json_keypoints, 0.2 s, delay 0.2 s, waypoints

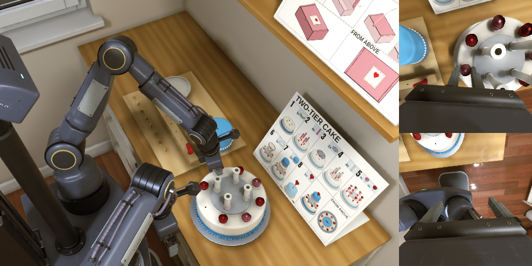R 200 -200 332, 0 0 -100, 0 -100 0, 110. L 480 8 128, 22 -7 -97, -29 -96 0, 25. Base. Camera 95 -614 1238, 28 55 -78, 88 -47 -1
{"right": {"points": [200.1, -200.5, 452.5, 200.2, -135.4, 332.6, 200.2, -265.4, 332.4]}, "left": {"points": [454.1, 17.1, 244.5, 473.7, -13.2, 127.8, 487.0, 30.1, 127.6]}, "base": [0.0, 0.0, 0.000]}

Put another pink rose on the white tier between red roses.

{"right": {"points": [200.2, -200.0, 452.5, 200.1, -135.0, 332.5, 200.1, -265.0, 332.6]}, "left": {"points": [453.7, 16.8, 228.6, 474.0, -12.4, 112.0, 486.3, 29.1, 111.8]}, "base": [0.2, -0.3, 0.000]}
